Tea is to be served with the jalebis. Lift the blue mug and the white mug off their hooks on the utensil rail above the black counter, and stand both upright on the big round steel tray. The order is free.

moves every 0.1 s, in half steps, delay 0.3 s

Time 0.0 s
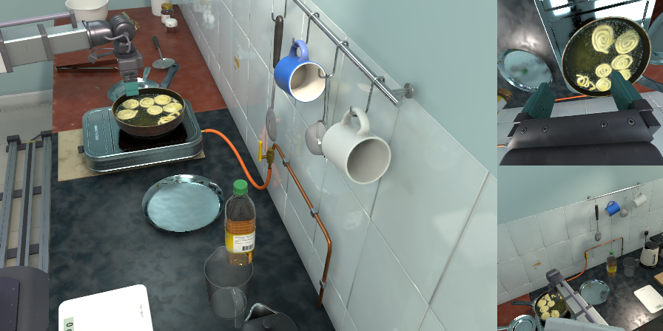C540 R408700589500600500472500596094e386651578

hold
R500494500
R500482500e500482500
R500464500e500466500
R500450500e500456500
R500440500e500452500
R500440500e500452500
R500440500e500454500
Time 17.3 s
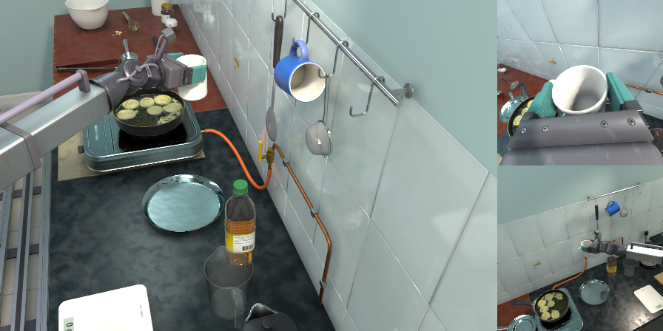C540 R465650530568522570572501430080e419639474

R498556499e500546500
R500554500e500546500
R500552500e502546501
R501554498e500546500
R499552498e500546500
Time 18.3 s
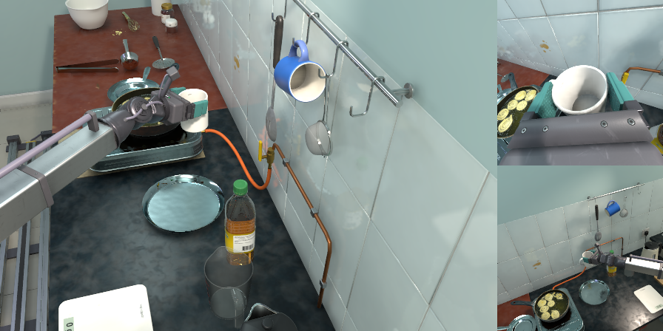C540 R465676530567523570572501430080e419663474

R500554500e500546500
R501554498e500546500
R499554498e500546500
R498550499e500546500
R500552500e500546500
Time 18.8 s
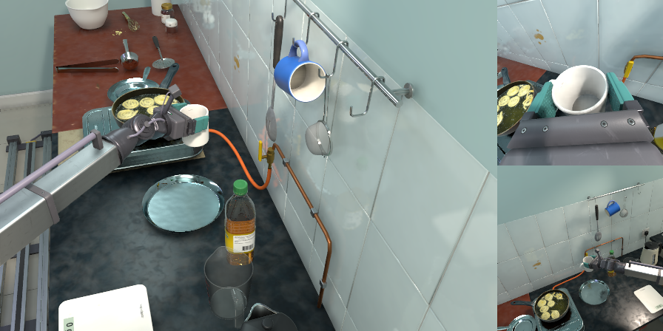C540 R465689530567524570572501430080e419676474

R500552500e500546500
R500552500e500546500
R500552500e500546500
R500554500e500546500
R501552498e500546500
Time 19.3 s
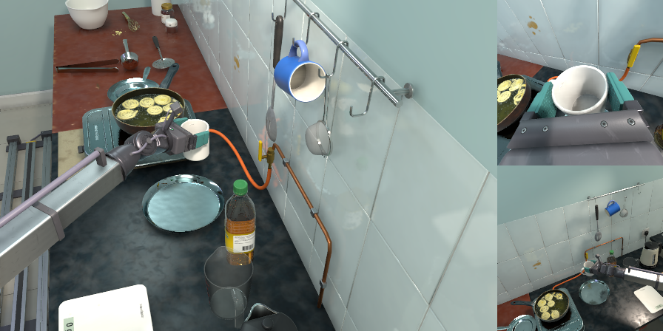C540 R465700530567524570572501430080e419688474

R499552498e500546500
R498554499e500546500
R500552500e500546500
R500552500e502546501
R500552500e500546500
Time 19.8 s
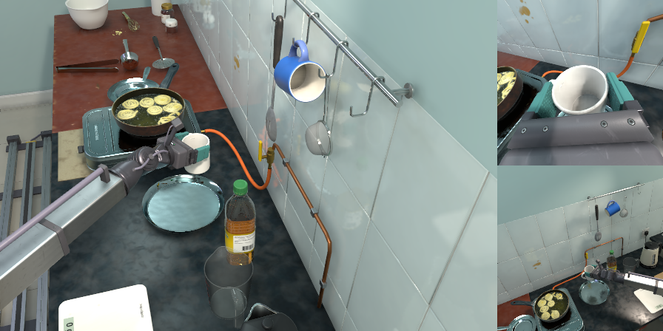C540 R465712530567523570572501430080e419701474

R500550500e500546500
R500550500e500546500
R501552498e500546500
R498552499e500546500
R500552500e500546500
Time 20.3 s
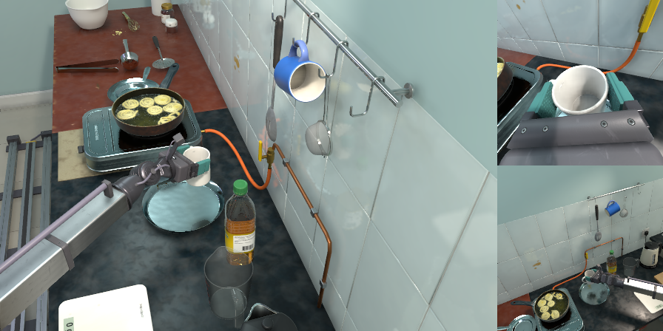C540 R465726530568523570572501430080e419713474

R500548500e500546500
R500542500e501546498
R498534499e499540498
R498526499e498528499
R501516498e500518500
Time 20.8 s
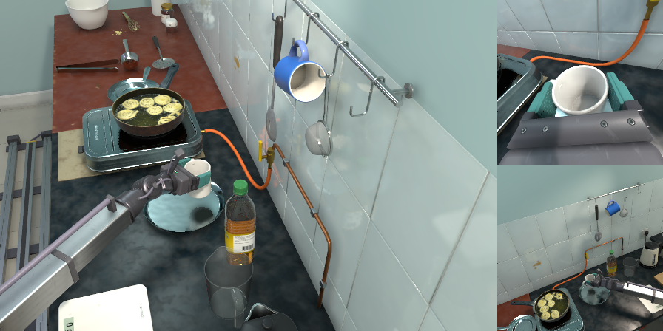C540 R465738530568523570572501430080e419726474

R501510498e500510500
hold
hold
R500498500
hold
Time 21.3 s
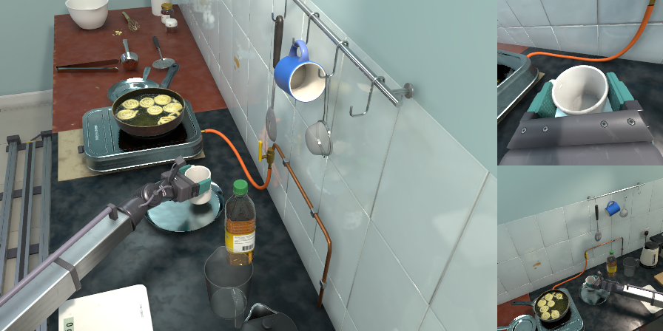C540 R465744530568522570572501430080e419733474

hold
hold
hold
R500500500
R500502500
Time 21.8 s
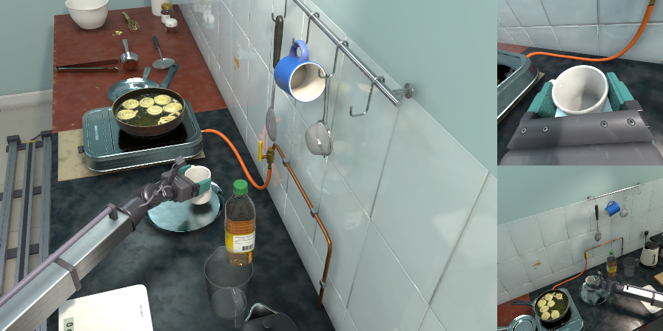C540 R465744530568522570572501430080e419733474

R500504500
R498504499
R498504499
R500506500e500508500
R500508500e500510500
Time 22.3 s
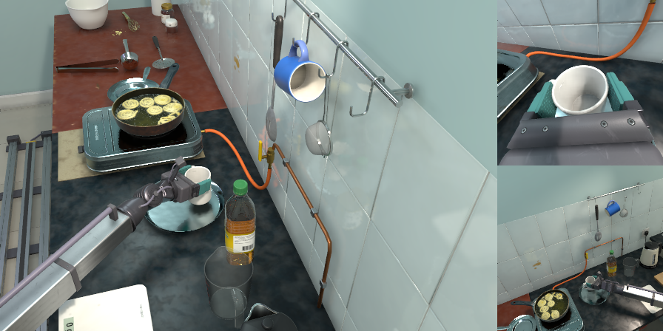C540 R465744530568522570572501430080e419734474

R500510500e500512500
R500508500e500510500
R500508500e500510500
R501510498e501510498
R499510498e501510498
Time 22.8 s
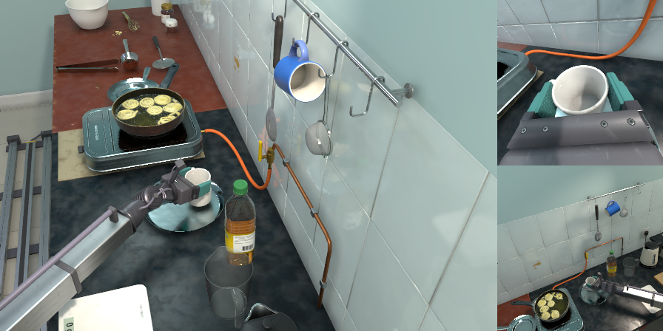C540 R465746530568522570572501430080e419736474

R500510500e500510500
R500510500e500510500
R500510500e500510500
R498508499e500510500
R500498500e500498500
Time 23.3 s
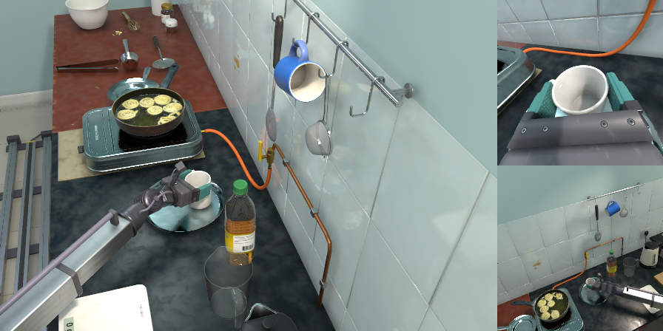C540 R465749530568522570572501431080e419738474

hold
hold
hold
hold
R500500500500500500515
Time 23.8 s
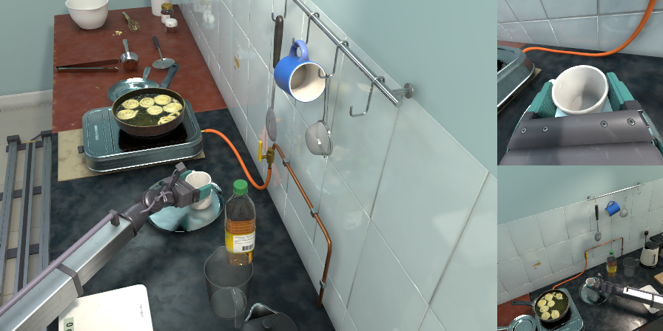C540 R465749530568522570572501430080e419739474

hold
hold
hold
hold
hold
